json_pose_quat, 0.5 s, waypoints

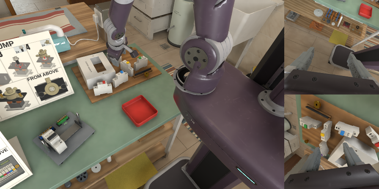R 97 -583 957, -25 -35 -90, 80 45 -40, 62. L 314 208 1030, 9 -63 -77, -98 -20 6, 94. Base. Camera 430 30 1489, -41 -52 -75, -82 57 5
{"right": {"position": [0.097, -0.583, 0.957], "rotation": [0.026, -0.474, -0.852, 0.220], "gripper": 0.062}, "left": {"position": [0.314, 0.208, 1.030], "rotation": [0.233, 0.736, -0.587, 0.245], "gripper": 0.094}, "base": [0.000, 0.000, 0.000]}

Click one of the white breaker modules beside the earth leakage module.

{"right": {"position": [-0.031, -0.599, 0.951], "rotation": [0.004, -0.658, -0.753, 0.014]}, "left": {"rotation": [0.233, 0.736, -0.587, 0.244]}}
